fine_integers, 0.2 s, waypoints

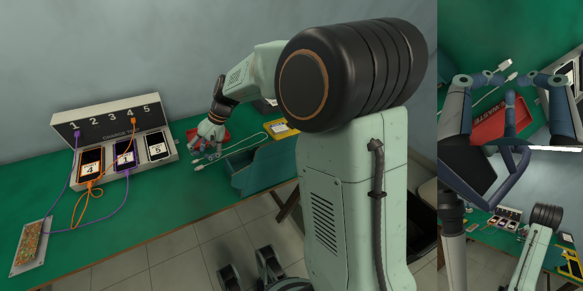R 464 82 56, -6 42 -90, 80 56 21, 22, tips 0 -19 133, 16 10 132, -16 9 132. Base. Camera 65 180 558, 62 -26 -74, -39 -92 0
46367,8197,5561,-12541,-25557,-5283,2179,0,-1896,13289,1630,970,13241,-1625,934,13248,0,0,0

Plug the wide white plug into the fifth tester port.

45273,8419,3269,-12530,-25557,-5273,2212,0,-1872,13312,1704,1017,13197,-1640,1003,13221,2,9,0
